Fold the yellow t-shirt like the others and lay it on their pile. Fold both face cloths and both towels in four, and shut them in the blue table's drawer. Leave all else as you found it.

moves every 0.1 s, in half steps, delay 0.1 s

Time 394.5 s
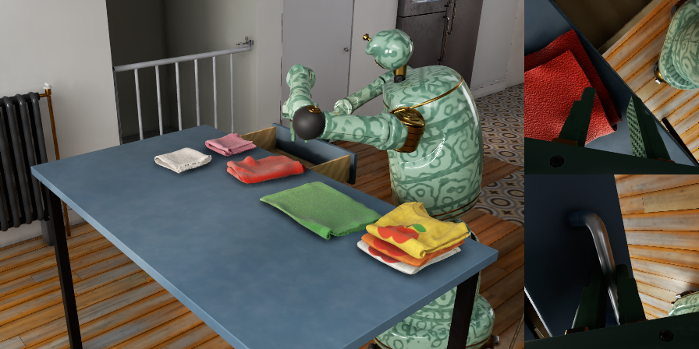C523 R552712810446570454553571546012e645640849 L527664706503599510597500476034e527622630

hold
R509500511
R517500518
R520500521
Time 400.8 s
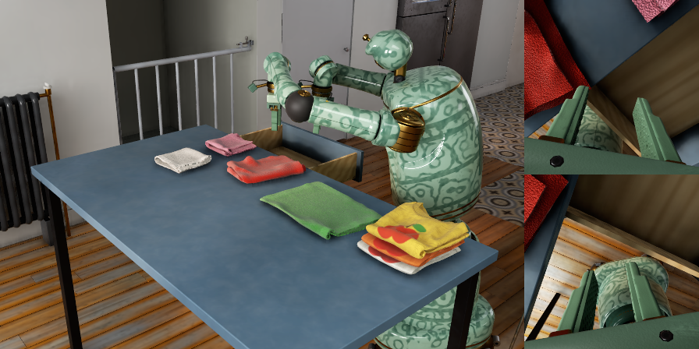C523 R543662726493600502521499598030e555625794 L507662732500600500521500598047e524621663

hold
hold
hold
R500500500
hold
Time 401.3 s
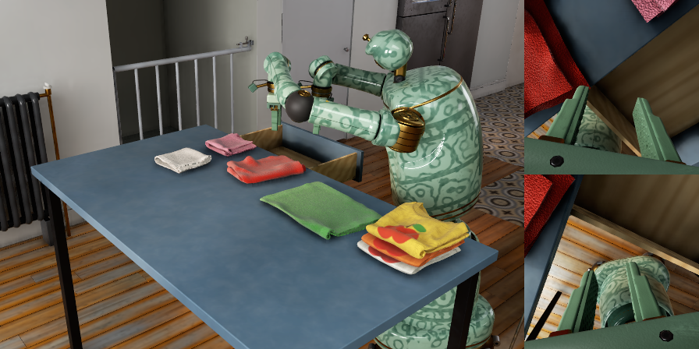C523 R543662725493600501521500598030e555625794 L507662732500600500521500598047e524621663

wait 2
B500500503
B501501510
R500500500 B503502521
B504503533
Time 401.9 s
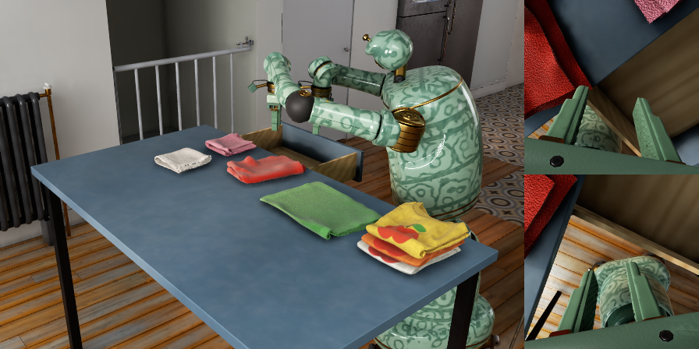C523 R542662723493600501519500598030e552625790 L507661729500600500519500598047e525621659

B505504544
B505505553
B506506562
B507507569
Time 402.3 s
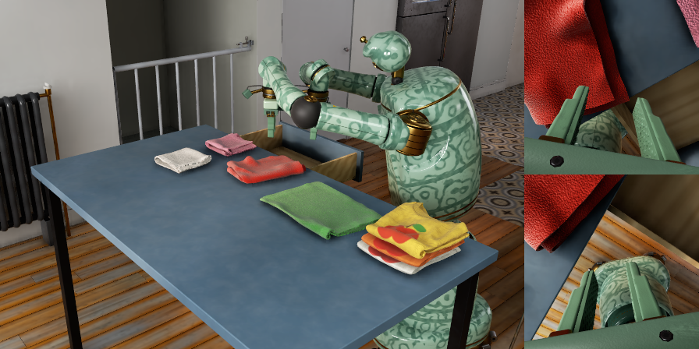C523 R538662706493600500505500600030e537625773 L502662708500600500505500600047e530621639

B508508574
B508508577
B508508579
B508508579
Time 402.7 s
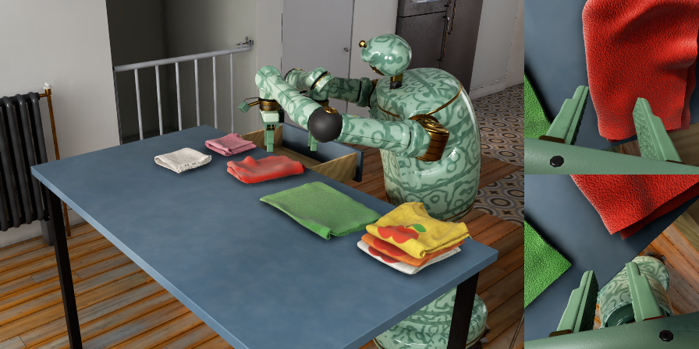C523 R536662678493600499483500598030e521625743 L501662672500600500483500598047e545621611

B509508577
B508507573
B507507568
B506506562
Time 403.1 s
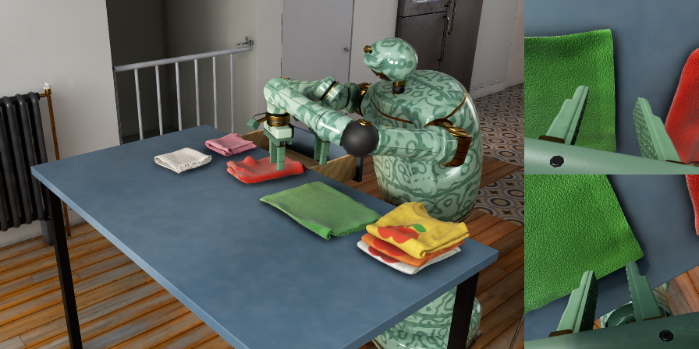C523 R541662651494600497461500592030e512625711 L508662636500600500461500592047e564621587

B506505554
B505504544
B504503534
B502502523
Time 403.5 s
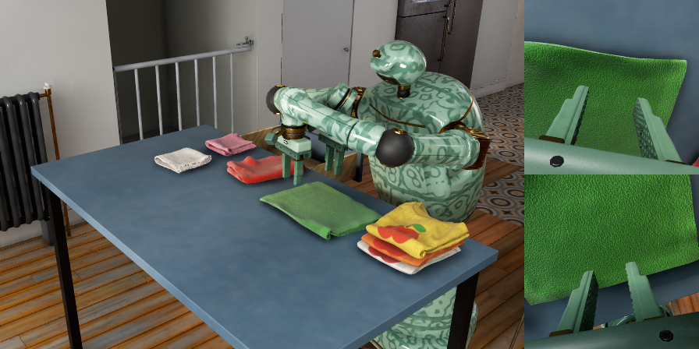C523 R548662633494600496447500585030e509625690 L518662614500600500447500585047e578621575

B501501511
R501498503
hold
hold
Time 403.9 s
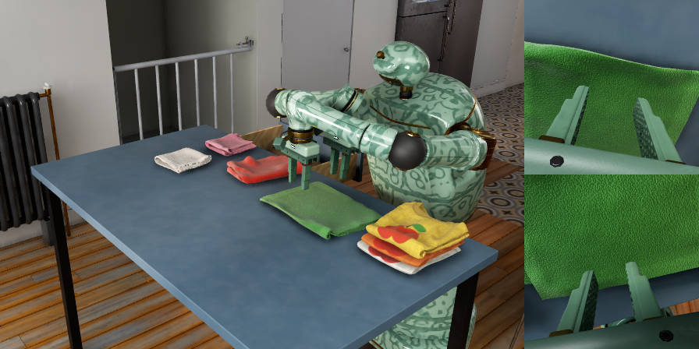C523 R550662630494600496445500583030e509625687 L520662610500600500445500583047e581621573

hold
R502508501500500500520 L504508501500500500504
R501518503 L504518501
R501530503500498500500 L506530502500498500500
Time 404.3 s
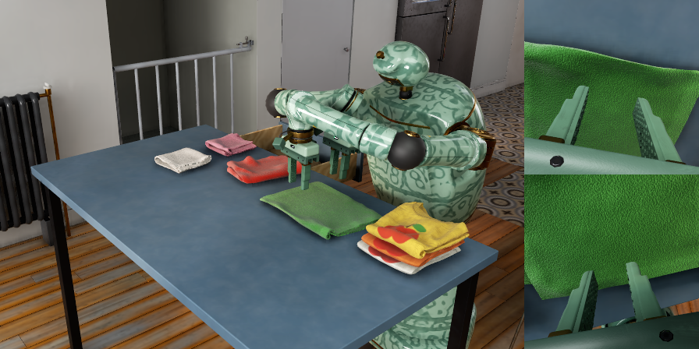C523 R550663630494600496445500583050e509627687 L520663610500600500445500583051e581622573

R501536503500496500500 L508538502
R501540503501496498500 L510542503500496500500
R501540503 L508544502
R501540503501498498500 L508544502500496500500
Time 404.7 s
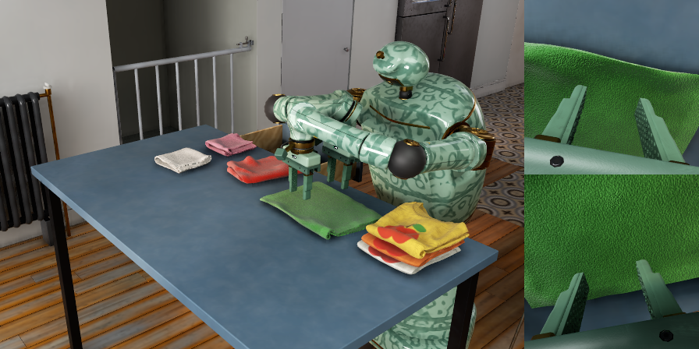C523 R550670630495600496443500582050e508631688 L522670610500600500443500582051e581627571

R503542503502496501500 L506542502
R503542503500496500500e497534501 L504542501500498500500
R501540503500498500500e499536502 L502542501
R499534502 L502534501500498500500
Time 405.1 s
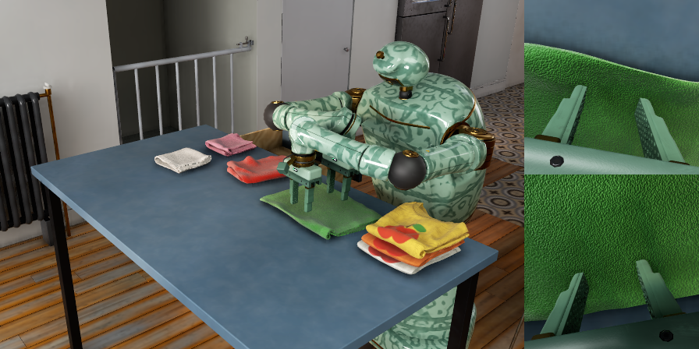C523 R550680631496600497441500581050e508639688 L523681611500600500442500581051e581635570

R502524501 L502524501
hold
hold
hold
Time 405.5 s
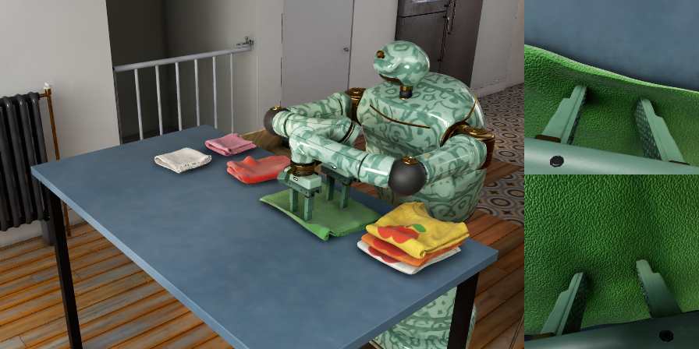C523 R550684631495600497441500581050e508641688 L523685611500600500441500581051e581636570

hold
R502506501500500500490 L502502501500500500490
R502506501500500500490 L502502501500500500490
R502504501500500500490 L500502500500500500490
hold
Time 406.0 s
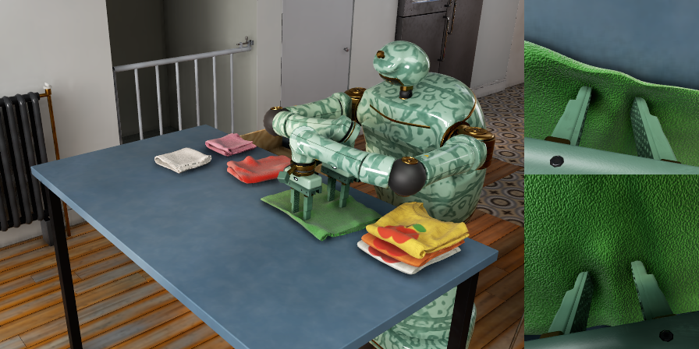C523 R550684631495600496441500581033e508641688 L523685611500600500441500581033e582636570

R499506502
R499506502503500499500
hold
hold
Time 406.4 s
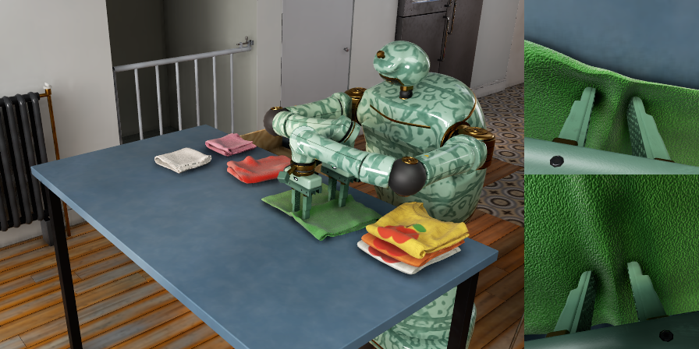C523 R550684631496600497441500581033e508641688 L523685611500600500441500581033e581636570

R499504502500500500490 L502502501500500500490
R499504502500500500490 L500502500500500500490
R499506502502500501490 L500502500500500500495
R501506503502500501495
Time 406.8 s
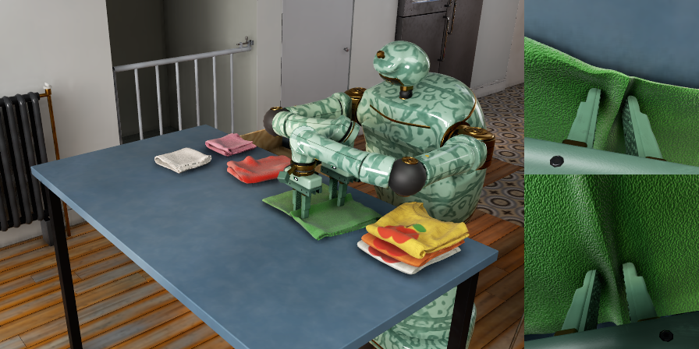C523 R550684631496600497441501581024e508641689 L523685611500600500441500581024e582636570

hold
R499504502
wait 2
R499506502500500500490 L500504500500502500490
R500506500500500500490 L500504500500502500490
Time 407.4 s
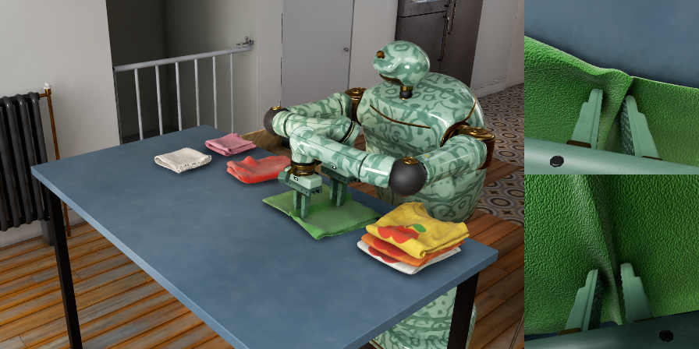C523 R550684631496600496441501581011e508641689 L523685611500600500441500581013e582636569

R502504501502500501494 L500504500500500500493
R501504503502500501494 L500504500500500500493
L500504500500500500493
L500504500500500500495
